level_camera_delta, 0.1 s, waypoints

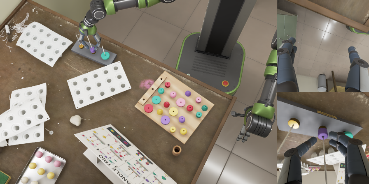R -326 1286 796, 0 93 -36, 100 -2 -5, 30, tips 0 -24 145, 12 23 146, -12 23 147. L 413 1263 344, 0 100 0, 28 0 96, 126, tips 0 75 145, 12 -74 147, -12 -74 147. Camera 1357, -5 92 38, 100 6 0

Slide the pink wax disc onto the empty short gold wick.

R500413500500500500501t500501500i500500500m500500500 L501500500500500500500
